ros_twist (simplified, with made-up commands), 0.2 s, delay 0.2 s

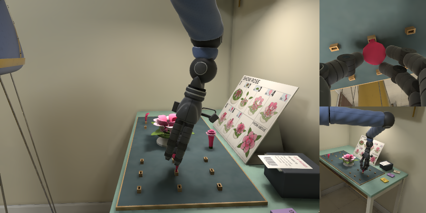R 656 -353 879, -31 4 -95, -49 -86 13, 29, tips 0 -26 176, 15 30 178, -15 21 176. Base. Camera 436 -926 1174, 28 93 -23, 96 -29 -2

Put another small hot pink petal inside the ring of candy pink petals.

twist: {linear: {x: -0.001, y: -0.002, z: 0.163}, angular: {x: 0.01, y: 0.03, z: 0.17}}
gripper: {position: 0.014}
thumb: {thumb_x: 0.000, thumb_y: 0.000, thumb_z: 0.000}
index: {index_x: 0.000, index_y: 0.000, index_z: 0.000}
middle: {middle_x: 0.000, middle_y: 0.000, middle_z: 0.000}
cmd_vel: {linear: {x: 0.000, y: 0.000}, angular: {z: 0.00}}
